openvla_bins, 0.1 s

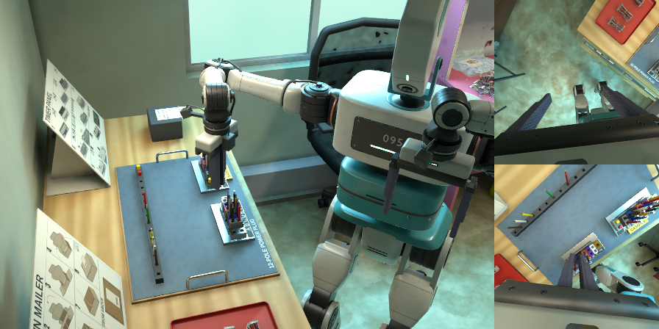R -78 47 1421, -2 82 58, 51 -49 71, 13. L 357 111 1099, -2 81 58, -86 -31 40, 128. Base. Camera 1035, 2 -81 -58

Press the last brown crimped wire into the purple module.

113 139 116 128 134 132 41 128 128 128 128 128 128 255 128 128 128
